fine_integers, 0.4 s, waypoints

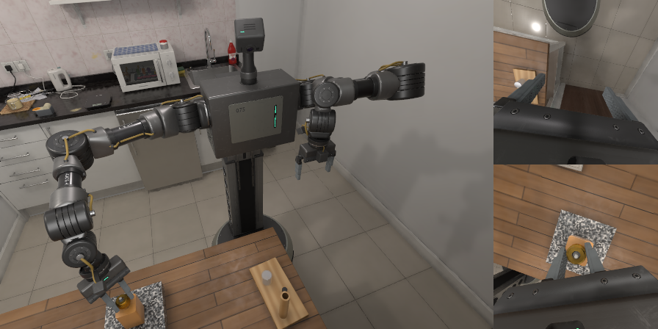R 539 -554 162, 29 18 -94, 53 -85 0, 34. L 365 130 292, 0 0 -100, 0 100 0, 110. Base. Camera 955 -294 899, -74 22 -63, 31 95 -4
53916,-55389,16248,-28854,-8355,-5058,3400,36514,12971,29223,13,-31415,-9,11000,0,0,0

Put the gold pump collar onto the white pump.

53969,-55560,16233,-28843,-8350,-5080,2558,36506,12977,29224,14,-31418,-5,11000,0,-1,-2
